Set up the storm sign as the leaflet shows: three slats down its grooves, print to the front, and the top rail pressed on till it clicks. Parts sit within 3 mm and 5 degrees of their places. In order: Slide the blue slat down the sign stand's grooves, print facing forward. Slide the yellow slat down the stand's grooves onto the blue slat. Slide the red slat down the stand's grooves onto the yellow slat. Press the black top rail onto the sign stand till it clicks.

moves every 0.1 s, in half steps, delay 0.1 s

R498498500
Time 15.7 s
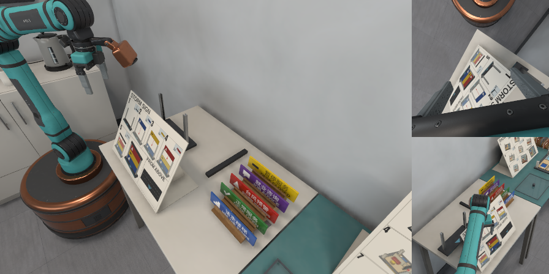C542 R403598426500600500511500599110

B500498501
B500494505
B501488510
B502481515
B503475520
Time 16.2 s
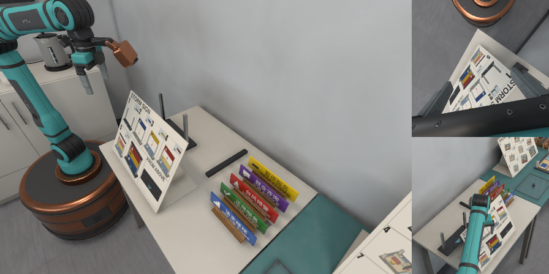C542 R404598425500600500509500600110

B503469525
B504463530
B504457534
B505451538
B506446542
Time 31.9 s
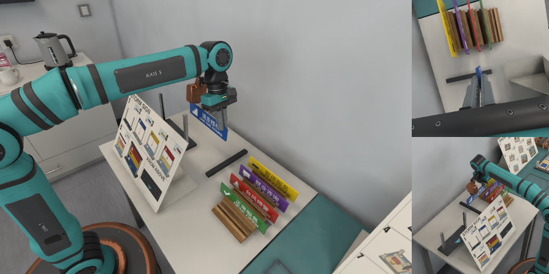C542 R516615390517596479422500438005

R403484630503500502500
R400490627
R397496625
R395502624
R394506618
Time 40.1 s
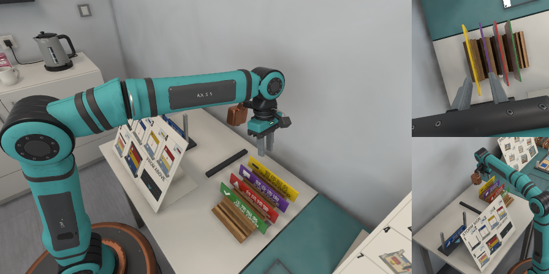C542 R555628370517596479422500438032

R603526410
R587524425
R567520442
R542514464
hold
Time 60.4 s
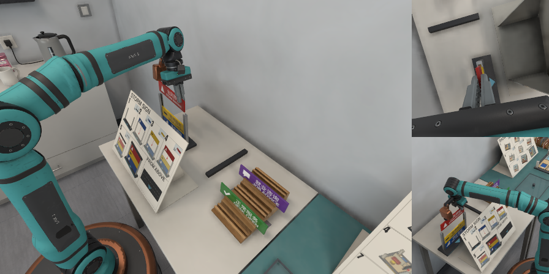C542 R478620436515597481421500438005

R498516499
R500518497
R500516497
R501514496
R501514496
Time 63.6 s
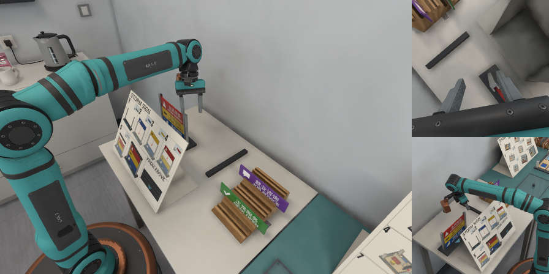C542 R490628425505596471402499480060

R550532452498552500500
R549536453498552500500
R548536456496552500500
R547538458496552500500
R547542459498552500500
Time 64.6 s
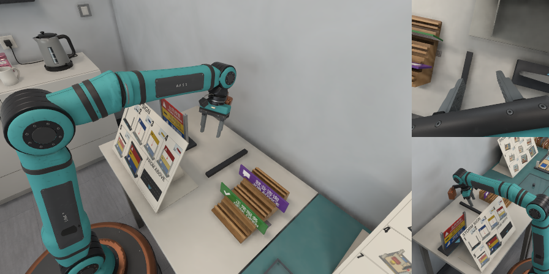C542 R509642409484595472411499546060

R541550465497552499500
R540550466497550500500
R539552468497544500500
R534550471497532500500
R529546475
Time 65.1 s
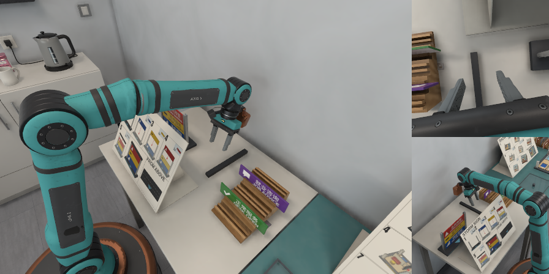C542 R517652403475594477431500573060

R519532482
hold
hold
hold
hold
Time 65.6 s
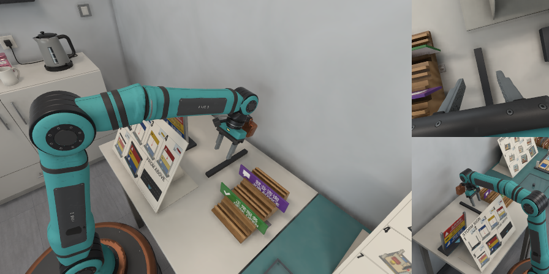C542 R521658399473594478437500578060

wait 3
R496496502
hold
hold
R497498500
hold
hold
R503508502505500494500
R509520509508500489500
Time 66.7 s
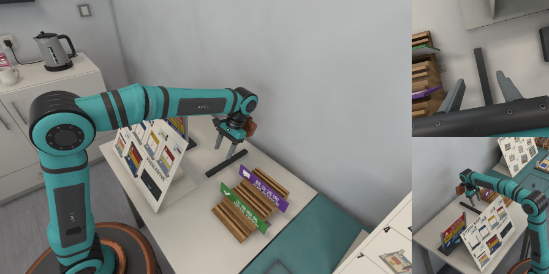C542 R521658400473594478437500578060

R518538516517500480500
R523552522521500475500
R530562527525500469500
R531564528527500468500
R528562526526500469500
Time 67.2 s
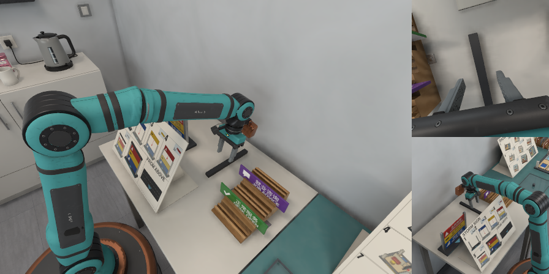C542 R525667403486598489437500578060

R523558520521500473500
R515552514
R507546508
R502536504504500495500
R502522501
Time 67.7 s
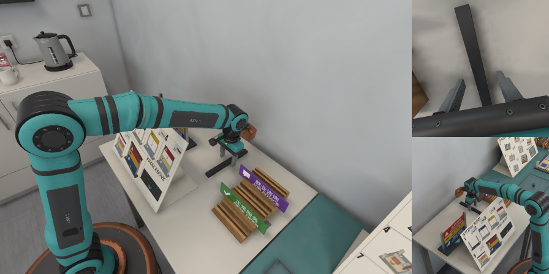C542 R529678407499600499437500578060

R500510500
hold
hold
R496498499500500500460
R496498499500500500460
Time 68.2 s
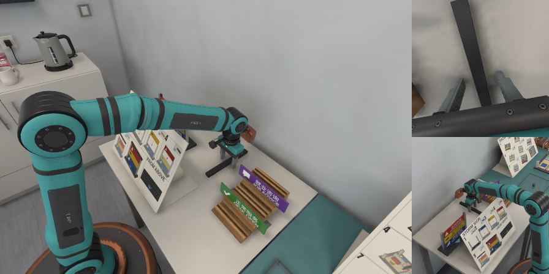C542 R529680407500600500437500578060

R497498500500500500460
R497498500500500500463
hold
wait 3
R499476502501496498500
R499454504500490497500
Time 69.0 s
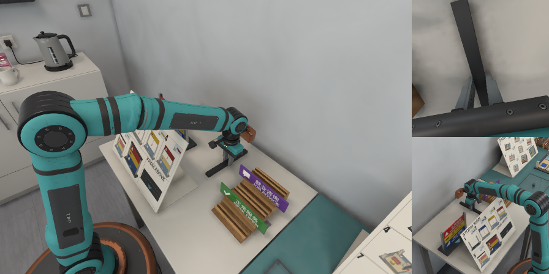C542 R529680407500600500437500578021

R495426516501478496500
R491408529499464494500
R486398543500454494500
R481394551498448493500
R473394557499446493500
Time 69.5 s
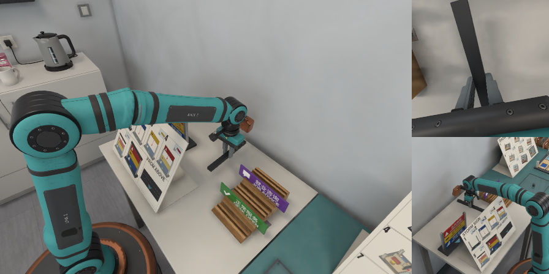C542 R528668410502600500426502567021

R464396561499446493500
R456402564498446494500
R449406564499446494500
R442412564499446494500
R434416566500444494500
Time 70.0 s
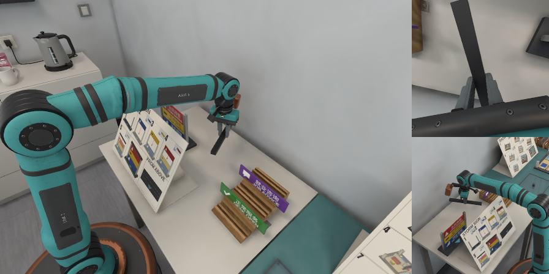C542 R522650421507600500408506538021

R426420564500444494500
R421428563501444494500
R413434561499446496500
R409440558499446494500
R401448556500446494500
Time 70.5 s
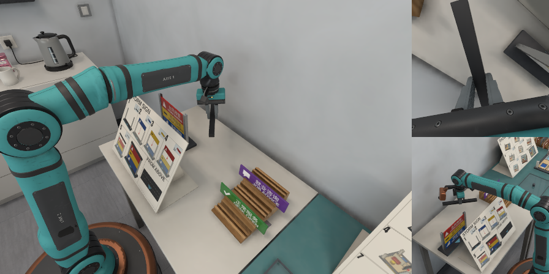C542 R509636434510599503401510502021

R397456553500446494500
R391464551501444494500
R389472547499444494500
R387480544499444496500
R386486540499446496500
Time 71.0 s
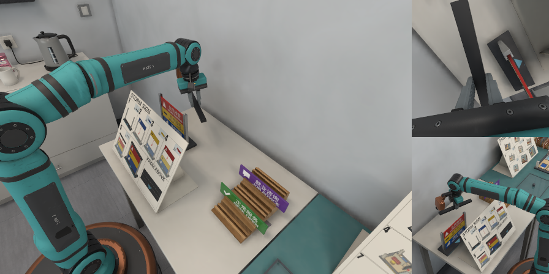C542 R490628444513599507407515467021

R391494535500454496500
R397502527500462496500
R412512521501476498500
R428516516
R451516509
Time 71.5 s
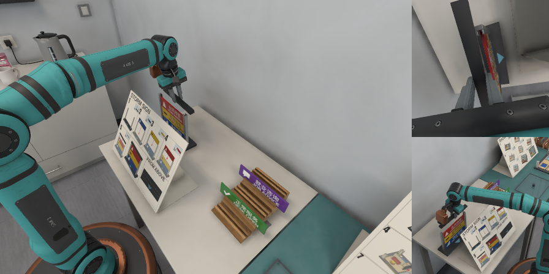C542 R471627451514598510421518442021

hold
hold
hold
hold
hold
hold
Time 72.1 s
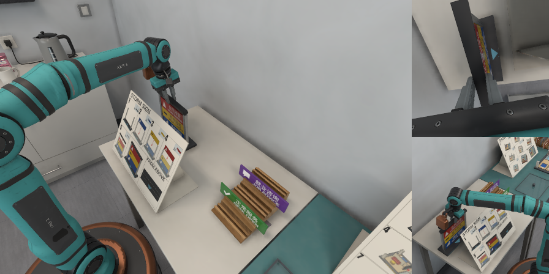C542 R465629452513599511422517440021

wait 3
R502504497
R502512497
R502516497
R501514498
R497508500
R495504504
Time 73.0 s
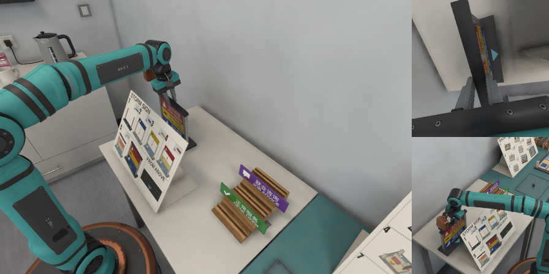C542 R465632452513598511422517440021

R498502506
R502502507497498500500
R505504504491498508500
R504504501487498517500
R501508498483500522500
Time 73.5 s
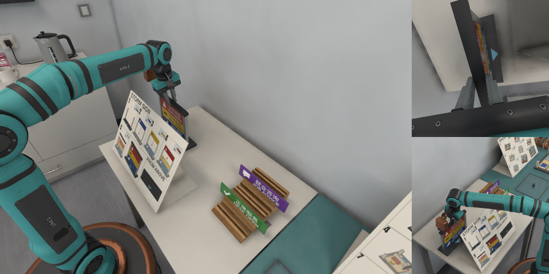C542 R465632453512599509422515439021

R500512497483500522500
R500516497488500516500
R500524497
R500524497
R500528497
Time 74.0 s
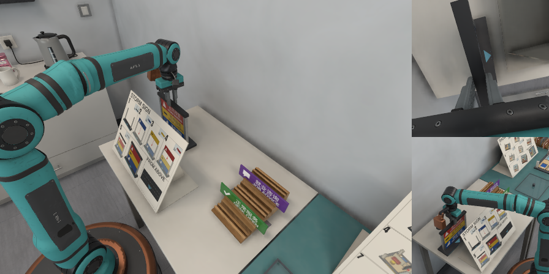C542 R465634453500600500421501438021

hold
hold
R500516497
R500506497
R500498497
R500494497
R500492497
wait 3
R500496497500500500500
hold
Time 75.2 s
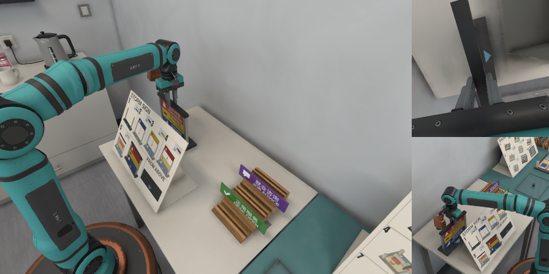C542 R465634453500600500421501438021

hold
hold
R500498497
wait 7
R500498497500500500529
hold
hold
hold
R498494499
R498476499
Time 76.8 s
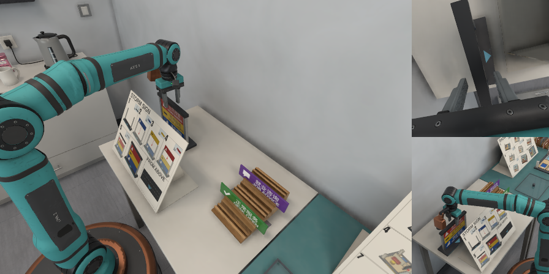C542 R465634452500600500421501438050

R498452499
R495420493
R487396487
R478384480499500502500
R468382475
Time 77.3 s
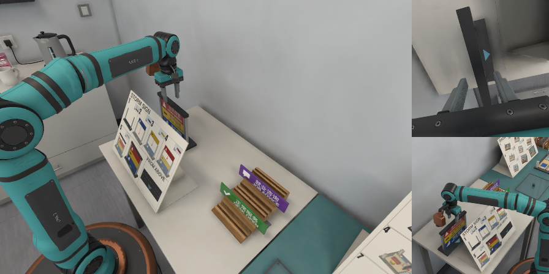C542 R465625452500600500421501438050

R468398475
R473420479
R481448485
hold
hold
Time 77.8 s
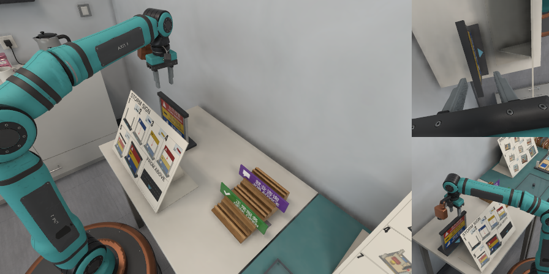C542 R460607448500600500421500438050

hold
hold
R500498497
hold
hold
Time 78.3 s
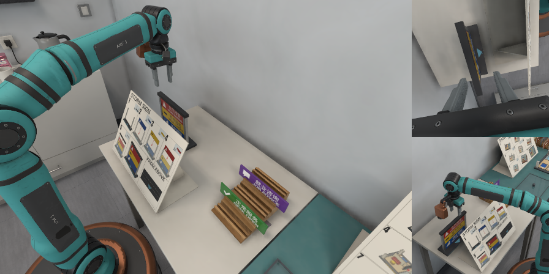C542 R459606448500600500421500438050

hold
hold
hold
hold
hold
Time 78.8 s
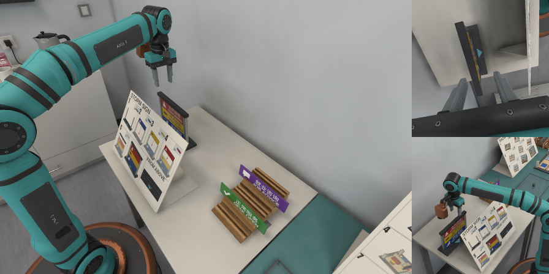C542 R459606448500600500421500438050

done
